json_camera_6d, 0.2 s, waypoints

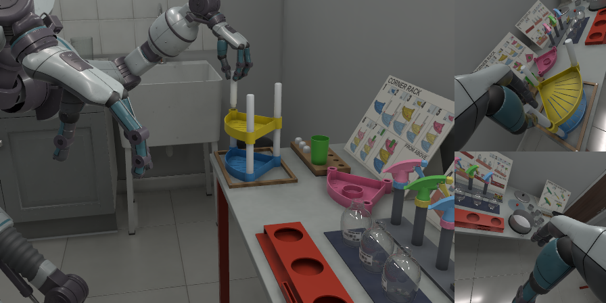R -192 7 744, 2 94 35, 94 10 -32, 119, tips 21 -14 152, 30 130 154, 6 130 155. L 20 -256 1632, 1 94 35, -88 -15 44, 11, tips 21 -42 153, 34 -72 155, 9 -74 155. Base. Camera 624, -1 -94 -35
{"right": {"position": [-0.192, 0.007, 0.744], "rotation": [0.336, -0.335, 0.880, 0.942, 0.104, -0.320], "gripper": 0.119, "thumb": [0.021, -0.014, 0.152], "index": [0.030, 0.130, 0.154], "middle": [0.006, 0.130, 0.155]}, "left": {"position": [0.020, -0.256, 1.632], "rotation": [-0.469, 0.309, -0.827, -0.883, -0.154, 0.443], "gripper": 0.011, "thumb": [0.021, -0.042, 0.153], "index": [0.034, -0.072, 0.155], "middle": [0.009, -0.074, 0.155]}, "base": [0.000, 0.000, 0.000]}

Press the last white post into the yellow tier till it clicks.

{"right": {"position": [-0.192, 0.007, 0.744], "rotation": [0.336, -0.335, 0.880, 0.942, 0.104, -0.320], "gripper": 0.119, "thumb": [0.021, -0.014, 0.152], "index": [0.030, 0.130, 0.154], "middle": [0.006, 0.130, 0.155]}, "left": {"position": [0.019, -0.254, 1.632], "rotation": [-0.469, 0.309, -0.827, -0.883, -0.154, 0.443], "gripper": 0.000, "thumb": [0.024, -0.060, 0.147], "index": [0.032, -0.063, 0.152], "middle": [0.009, -0.066, 0.151]}, "base": [0.000, 0.000, 0.000]}
